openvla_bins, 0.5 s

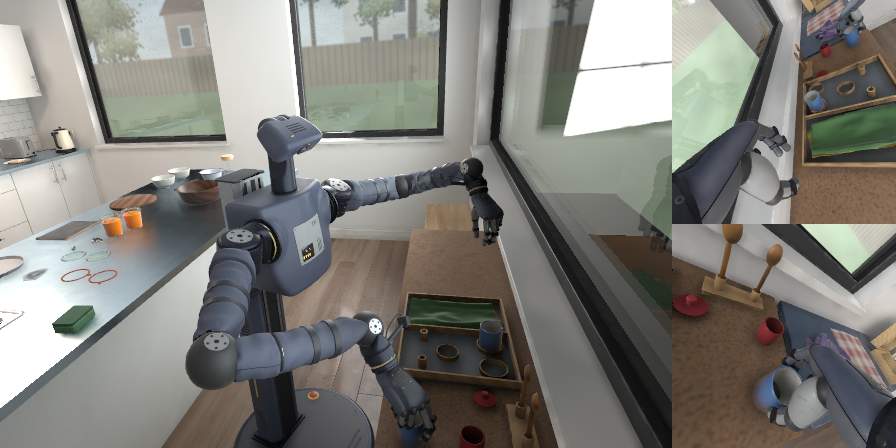R 158 419 853, 7 93 37, 67 23 -70, 50, tips 15 14 125, 24 79 125, 6 79 125, -10 41 59, -21 40 54. L 457 43 1270, 6 92 38, -25 -35 90, 40, tips 15 -20 125, 24 -74 126, 6 -75 126, -10 -41 66, -21 -39 59. Base. Camera 768, -7 -93 -37

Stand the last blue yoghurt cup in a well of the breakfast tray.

149 81 128 128 128 128 94 128 128 128 128 128 128 128 128 128 128 129 126 127 129 126 128 128 128 128 128 128 106 128 128 128 128 128 128 128 128 128 128 128 128 128 128 128 128 128 128
